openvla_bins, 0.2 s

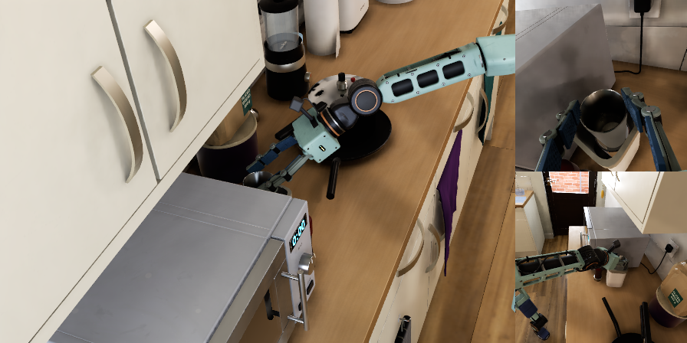R 6 14 1471, -76 59 27, -21 -61 76, 66. Camera 1152, -12 -76 -64

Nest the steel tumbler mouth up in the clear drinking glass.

129 132 130 128 128 128 111
